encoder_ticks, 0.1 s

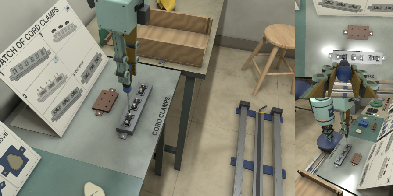R joints 42 37 98 0 45 -36, 622 -526 223, 0 0 -100, -9 -100 0, 32. Torso joints 145. Camera 394 28 726, 21 -67 -71, -96 -29 0
2522,2471,3164,2049,2556,1635,32,145

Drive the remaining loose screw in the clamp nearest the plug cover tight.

2523,2471,3163,2050,2556,1412,0,145
